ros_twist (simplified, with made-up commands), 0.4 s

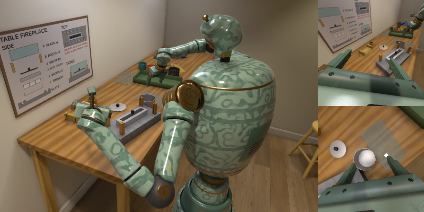R 563 -80 176, 37 -3 -93, -8 -100 0, 90. L 327 451 301, 87 -42 -26, -49 -82 -29, 110. Base. Camera -405 792 761, 63 -60 -50, -66 -75 6

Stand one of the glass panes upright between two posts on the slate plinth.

right_twist: {linear: {x: 0.115, y: -0.102, z: -0.051}, angular: {x: -0.01, y: 0.02, z: 0.69}}
right_gripper: {position: 0.090}
left_twist: {linear: {x: 0.000, y: 0.000, z: 0.000}, angular: {x: 0.00, y: 0.00, z: 0.00}}
left_gripper: {position: 0.110}
cmd_vel: {linear: {x: 0.000, y: 0.000}, angular: {z: 0.000}}
